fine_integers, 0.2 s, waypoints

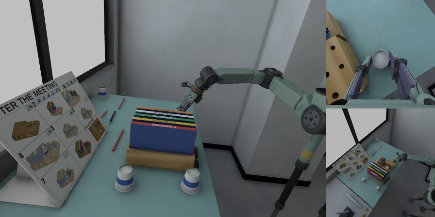R 741 -282 843, 41 -22 -88, -47 -88 0, 42. Base. Camera 813 675 1269, 2 -91 -41, -99 -7 10
74104,-28194,84349,28488,-7140,7129,4169,0,0,0

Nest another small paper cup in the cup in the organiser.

74114,-28125,85749,28479,-7065,7177,4087,20,-8,0
